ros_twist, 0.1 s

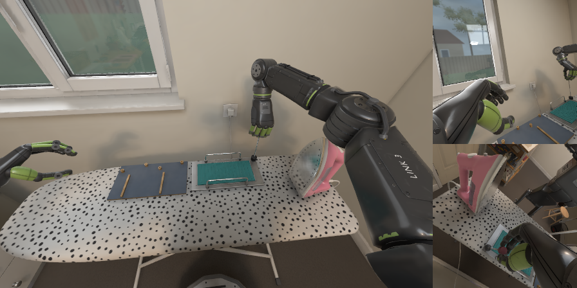R 575 -226 1044, 30 0 -95, -95 -2 -30, 10, tips 15 34 125, 21 65 125, 4 53 125, -13 53 122, -28 55 109. L 426 373 1096, 37 -68 -63, -79 14 -60, 36, tips 15 -22 124, 21 -73 126, 4 -72 125, -13 -73 121, -28 -75 109. Base. Head -6 43. Camera 105 -6 1432, 73 -7 -68, -10 -100 0

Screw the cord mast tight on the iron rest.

right_twist: {linear: {x: -0.001, y: -0.008, z: -0.003}, angular: {x: -0.09, y: 0.01, z: -1.83}}
right_gripper: {position: 0.000}
right_thumb: {thumb_x: 0.000, thumb_y: 0.000, thumb_z: 0.000}
right_index: {index_x: 0.000, index_y: 0.000, index_z: 0.000}
right_middle: {middle_x: 0.000, middle_y: 0.000, middle_z: 0.000}
right_ring: {ring_x: 0.000, ring_y: 0.000, ring_z: 0.000}
right_little: {little_x: 0.000, little_y: 0.000, little_z: 0.000}
left_twist: {linear: {x: 0.000, y: 0.000, z: 0.000}, angular: {x: 0.00, y: 0.00, z: 0.00}}
left_gripper: {position: 0.036}
left_thumb: {thumb_x: 0.000, thumb_y: 0.000, thumb_z: 0.000}
left_index: {index_x: 0.000, index_y: 0.000, index_z: 0.000}
left_middle: {middle_x: 0.000, middle_y: 0.000, middle_z: 0.000}
left_ring: {ring_x: 0.000, ring_y: 0.000, ring_z: 0.000}
left_little: {little_x: 0.000, little_y: 0.000, little_z: 0.000}
cmd_vel: {linear: {x: 0.000, y: 0.000}, angular: {z: 0.00}}
head: {pan: 0.00, tilt: 0.00}
